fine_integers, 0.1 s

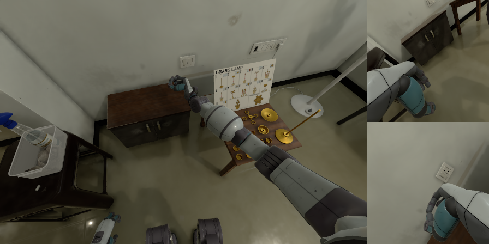R 913 -1 622, 39 92 1, 91 -39 -14, 0, tips 24 49 131, 29 68 134, 8 55 81. L 200 339 336, -1 0 -100, -100 0 1, 45, tips 21 -25 153, 30 -91 154, 6 -91 154. Base. Head -7 58. Camera 246 -9 1214, 52 -6 -85, -12 -99 0
91333,-51,62158,-15301,-8649,-14045,0,2361,4854,13121,2892,6797,13437,843,5456,8125,20047,33918,33628,22180,-22174,-99,4550,2130,-2504,15274,2981,-9071,15447,577,-9116,15418,0,0,0,-1216,10139

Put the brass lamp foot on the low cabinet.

91323,-151,61353,-15334,-8648,-14029,0,2361,5054,13021,2892,6597,13337,843,5456,8325,20036,33924,33622,22179,-22172,-89,4559,2142,-2482,15276,2978,-9073,15445,580,-9117,15414,8,2,1,-1188,10139
